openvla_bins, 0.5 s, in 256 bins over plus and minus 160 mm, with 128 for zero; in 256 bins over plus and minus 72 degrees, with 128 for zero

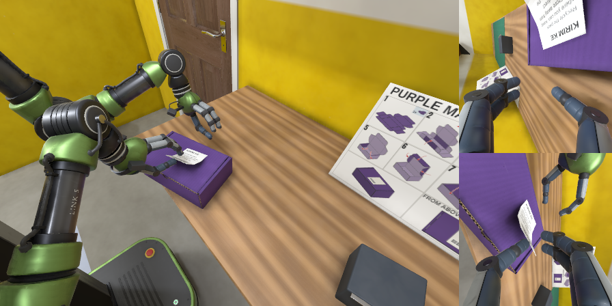R -149 8 567, 63 0 77, 41 -85 -33, 18, tips 0 -18 146, 12 17 147, -12 16 147. L -58 -72 686, 63 78 -5, -36 34 87, 50, tips 0 35 145, 12 -32 146, -12 -33 147. Base. Camera 1371, -3 -70 -71

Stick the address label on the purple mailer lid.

117 123 141 132 137 130 36 128 128 128 128 128 128 128 128 128 111 129 109 128 128 128 101 128 128 128 128 128 128 128 128 128 128 128 128
